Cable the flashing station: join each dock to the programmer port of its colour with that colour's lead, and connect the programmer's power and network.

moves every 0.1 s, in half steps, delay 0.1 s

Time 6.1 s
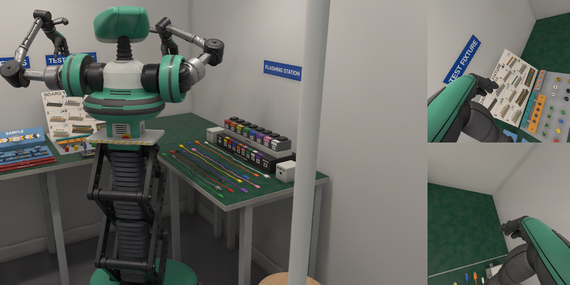C519 R437576804500600500513500599096t515488623i521606624m504606625r487607622l472604602e500554731 L305564778500600500489500401096t515512623i521394624m504394625r487393622l472396602e284574697

hold
hold
hold
hold
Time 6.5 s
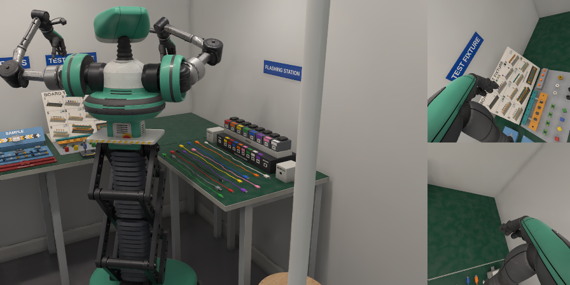C519 R436575804500600500512500599096t515488623i521606624m504606625r487607622l472604602e499554732 L305564777500600500489500401096t515512623i521394624m504394625r487393622l472396602e284574696

hold
hold
hold
Ri499500500m500490500r500497501
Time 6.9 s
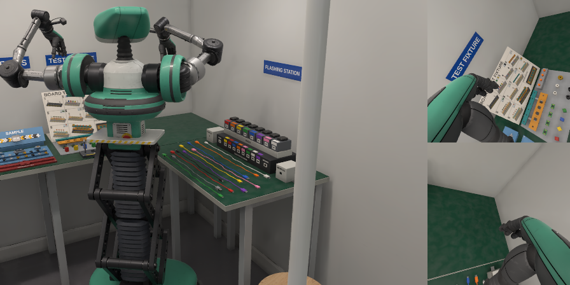C519 R436575804500600500512500599096t515488623i521606624m504606625r487607622l472604602e499554732 L304564777500600500489500401096t515512623i521394624m504394625r487393622l472396602e284574696

Ri497500500m500466493r500476499l501488505
Ri495500500m501445471r501442481l505457504
Ri495500500m502452457r502441455l507438480
Rm501474462r503464451l505451456
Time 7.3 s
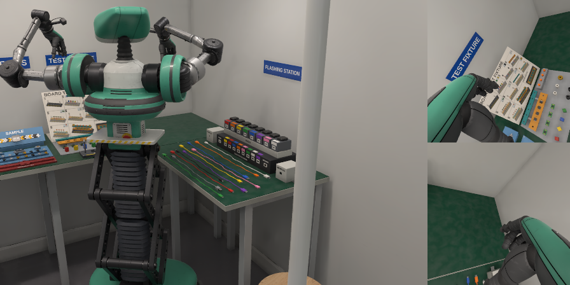C519 R436575804500600500512500599075t515488623i516605624m505551598r488549602l476559604e499554732 L304564777500600500489500401096t515512623i521394624m504394625r487393622l472396602e284574697

Rl503479459
Rm501498493
Rm501500495l500501492
Rr500500498
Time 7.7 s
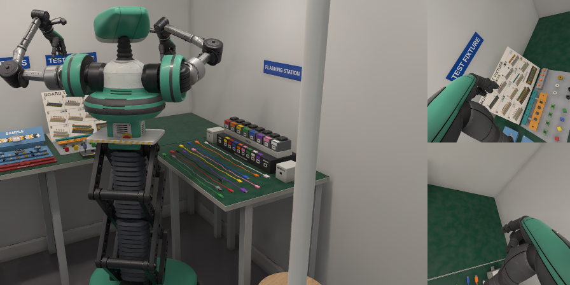C519 R436575804500600500512500599072t515488623i515605624m506543576r490540570l479538562e499554732 L304564777500600500489500401096t515512623i521394624m504394625r487393622l472396602e284574697

Rr500500498l500501497
Rr500501497
Rr500500498
Rr500500498
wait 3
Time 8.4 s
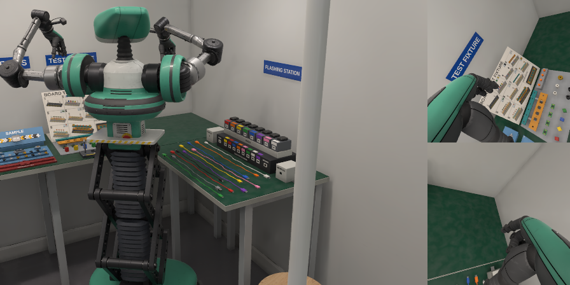C519 R436575804500600500512500599072t515488623i515605624m507544575r490540567l479539560e499554732 L304564777500600500489500401096t515512623i521394624m504394625r487393622l472396602e284574696

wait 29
R501502498i500498501
R505510496500502500500t500506502i500488502
R511524490500506500500t500511501i500483499
R520544484500510500500t500511501i500487497
R531564477500516500500t500510499i500490489
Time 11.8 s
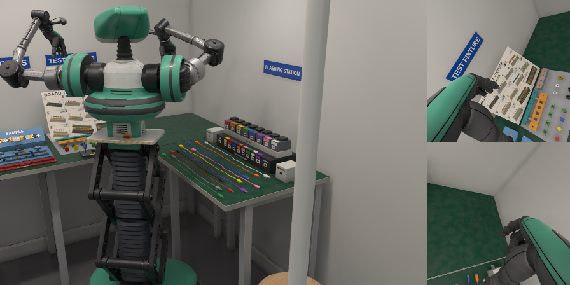C519 R438580802500600500516500599053t515498625i515588623m507544574r490540567l479539560e502556731 L304564777500600500489500401096t515512623i521394624m504394625r487393622l472396602e284574696

R538582470500520500500t500509495i501489484
R543594466500522500500t500511489i501489487
R544600464498522499500t500512483i501490493
R544600464497524501500t500510487i501490499
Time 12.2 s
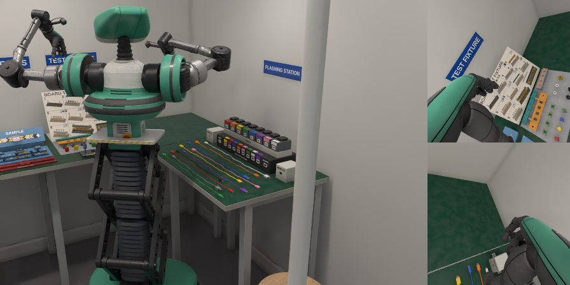C519 R446598796500600500530500595032t516512614i516575608m507544574r490540567l479539560e511564727 L305564777500600500489500401096t515512623i521394624m504394625r487393622l472396602e284574697

R544600464499524502500t501511493i501489500
R544600464500524500500t501510498i500495500
R547600464498522499500t502511499i501496500
R547600464498522499500t501506500i500499500
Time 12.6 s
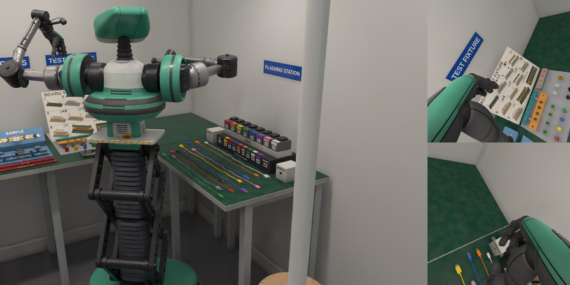C519 R455619788499600500546500589014t517525607i517566608m507544574r490540567l479539560e518572722 L304564777500600500489500401096t515512623i521394624m504394625r487393622l472396602e284574696

R544600464500524500500t500500498i501492497m500500499r500500498l500500499
R544600464500524500500t500497500i500499500m499500500r500500499l501500500
R544600464500524500500t500502500
R544600464498524499500r500500501
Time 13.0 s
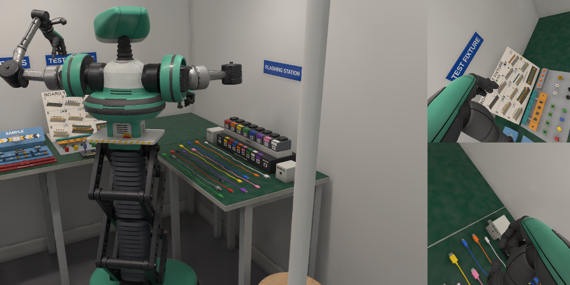C519 R466642780499600500562501579011t517527607i518563608m506544574r490540566l479539560e522580717 L304564777500600500489500401096t515512623i521394624m504394625r487393622l472396602e284574697

R544600464498524499500t500502499i500499499
R544600464500522500500t500501500i500501500
R544600464500522500500t500501500
R543598466500524500500
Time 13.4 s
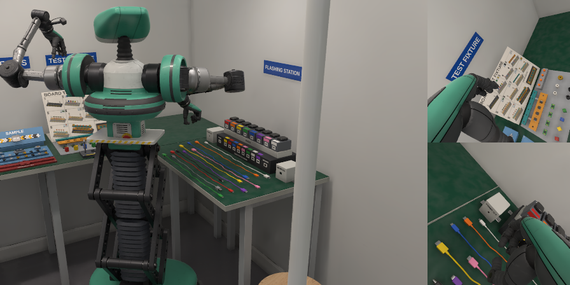C519 R474663773499600499573501568009t517530606i518564608m506544574r490540566l479539560e525588712 L305564777500600500489500401096t515512623i521394624m504394625r487393622l472396602e284574697

R537594472500524500500
R530588476500522500500
R520574484500520500500
R511560490500518500500
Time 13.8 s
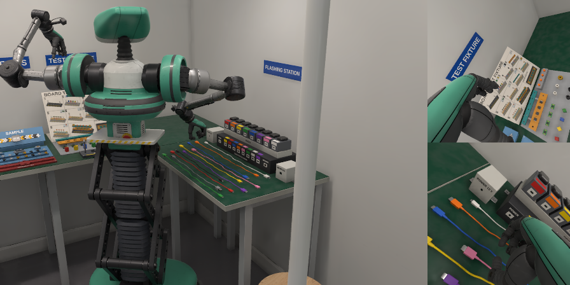C519 R480679768499600500583501556009t517530606i518564608m506544574r490540566l479539560e524595710 L305564777500600500489500401096t515512623i521394624m504394625r487393622l472396602e284574696

R502542497500512500500
R501528498500508500500
R500512500
R500504500
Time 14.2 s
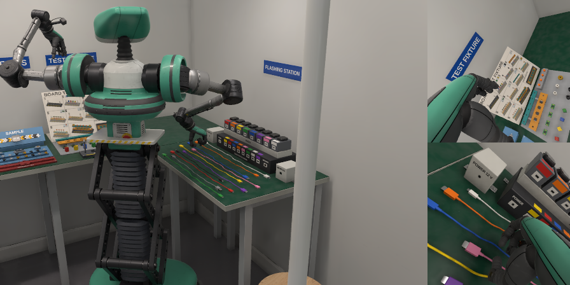C519 R480685768499600500586501552009t517530606i518564608m506544574r490540566l479539560e522598712 L304564777500600500489500401096t515512623i521394624m504394625r487393622l472396602e284574697

hold
hold
R495510504
R489520510501498498500
R485532512
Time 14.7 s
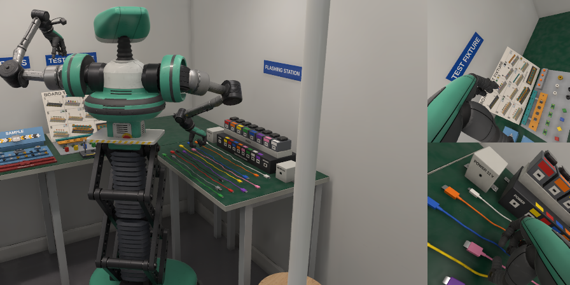C519 R479687769499600500585500552009t517530606i518564608m506544574r490540566l479539560e520599713 L305564777500600500489500401096t515512623i521394624m504394625r487393622l472396602e284574696

R486534510501498498500
R491530506
R496520502
R500510500
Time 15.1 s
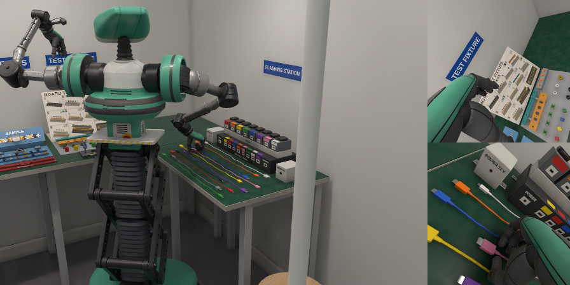C519 R477692771500600500585500553008t517530606i518564607m506544574r490540566l479539560e517602715 L304564777500600500489500401096t515512623i521394624m504394625r487393622l472396602e284574697

hold
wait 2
Rt500505501i500496501
hold
Rt500504500
